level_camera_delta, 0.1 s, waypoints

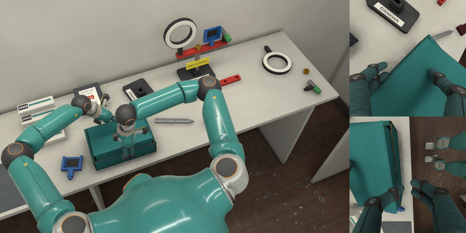R -186 1166 679, -12 99 -1, 37 4 -93, 12, tips 0 -16 146, 12 13 146, -12 14 147. L -241 1218 853, 43 86 27, 84 -27 -46, 85, tips 0 53 145, 12 -51 147, -12 -48 146. Base. Camera 1307, 0 81 59, 100 0 0

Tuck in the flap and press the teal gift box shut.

R489505566519501496501i500500500m500500500 L500504502500500501485t500497500i500500500m500504500 B500500500
